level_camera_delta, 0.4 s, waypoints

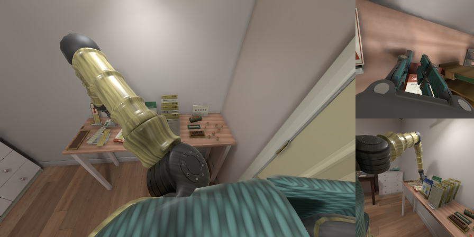R -439 676 741, 46 87 19, 89 -43 -17, 23. Head -85 41. Camera 714, 0 66 75, 100 0 0

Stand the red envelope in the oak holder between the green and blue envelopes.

R505510503 E501500
